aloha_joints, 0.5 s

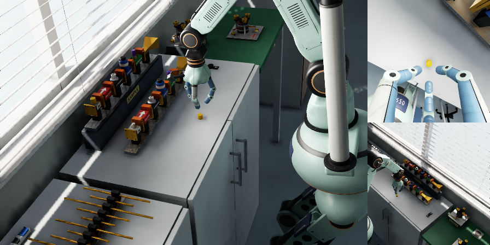R joints -1 14 119 0 39 86, 394 5 73, 0 0 -100, 9 -100 0, 34, tips 0 -25 147, 21 13 147, -22 13 147. Torso joints 272. Base. Camera -125 1326 1002, 33 -74 -58, -93 -35 -9
[-0.011, 0.242, 2.083, 0.000, 0.679, 1.495, 0.24, 0.000, -0.025, 0.147, 0.021, 0.013, 0.147, -0.022, 0.013, 0.147, 0.272, 0.000, 0.000, 0.000]

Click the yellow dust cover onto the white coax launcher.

[-0.014, 0.298, 2.107, -0.001, 0.600, 1.598, 0.24, 0.000, -0.025, 0.147, 0.021, 0.012, 0.147, -0.022, 0.013, 0.147, 0.272, 0.000, 0.000, 0.000]
